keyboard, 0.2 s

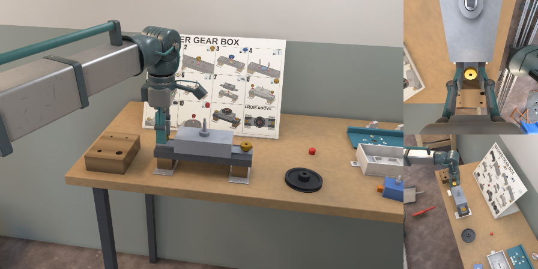R -89 418 782, 0 100 0, -12 0 -99, 33. Camera 507, 1 47 88, 100 -2 0

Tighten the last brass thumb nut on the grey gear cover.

> q24
